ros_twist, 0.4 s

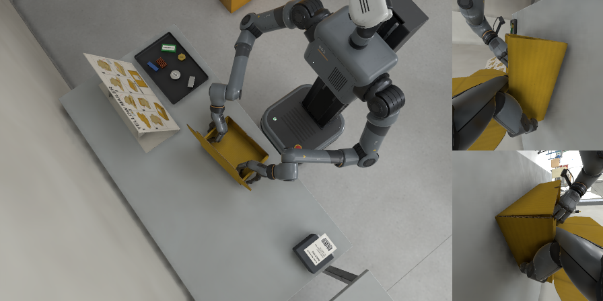R 610 -122 27, 71 1 -70, -7 100 -6, 5, tips 16 35 122, 24 56 124, 6 57 124, -13 57 120. L 601 121 44, 74 4 -68, -8 100 -3, 34, tips 16 -21 123, 26 -72 125, 6 -72 124, -15 -73 121. Base. Camera 792 248 1511, -13 -18 -97, -81 58 0

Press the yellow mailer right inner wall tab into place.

right_twist: {linear: {x: -0.004, y: 0.003, z: 0.036}, angular: {x: 0.29, y: 0.04, z: 0.08}}
right_gripper: {position: 0.000}
right_thumb: {thumb_x: 0.002, thumb_y: 0.008, thumb_z: -0.003}
right_index: {index_x: 0.000, index_y: -0.003, index_z: -0.002}
right_middle: {middle_x: 0.000, middle_y: 0.000, middle_z: 0.000}
right_ring: {ring_x: 0.000, ring_y: 0.000, ring_z: 0.000}
left_twist: {linear: {x: 0.000, y: 0.000, z: 0.000}, angular: {x: 0.00, y: 0.00, z: 0.00}}
left_gripper: {position: 0.034}
left_thumb: {thumb_x: 0.000, thumb_y: 0.000, thumb_z: 0.000}
left_index: {index_x: 0.000, index_y: 0.000, index_z: 0.000}
left_middle: {middle_x: 0.000, middle_y: 0.000, middle_z: 0.000}
left_ring: {ring_x: 0.000, ring_y: 0.000, ring_z: 0.000}
cmd_vel: {linear: {x: 0.000, y: 0.000}, angular: {z: 0.000}}
